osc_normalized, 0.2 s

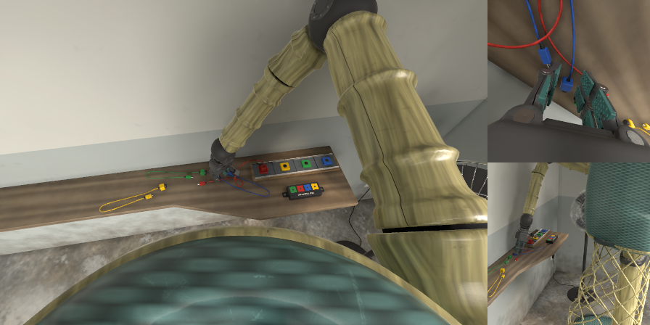R 640 120 37, 20 17 -96, -66 75 0, 37. Head 1 55. Camera 123 2 847, 58 1 -81, 2 -100 0

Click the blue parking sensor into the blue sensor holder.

[-0.001, -0.001, -0.042, 0.000, 0.000, 0.000, 0.34, 0.000, 0.000]
